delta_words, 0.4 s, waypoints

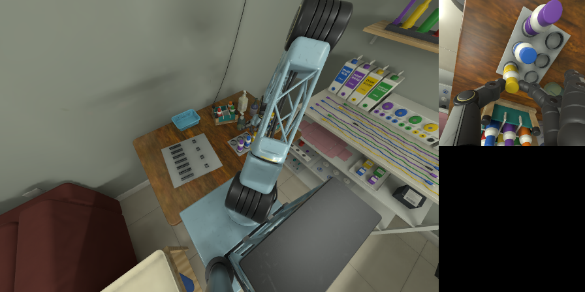R 265 826 677, -3 100 2, -81 -4 58, 19, tips 0 -22 175, 30 108 170, 0 20 177, -30 105 171. Camera 948, 0 82 57, 100 0 0

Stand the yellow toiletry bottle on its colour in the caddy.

R left 9 up 57 away 4 close 15t500531485i500494504m500455474r500492504
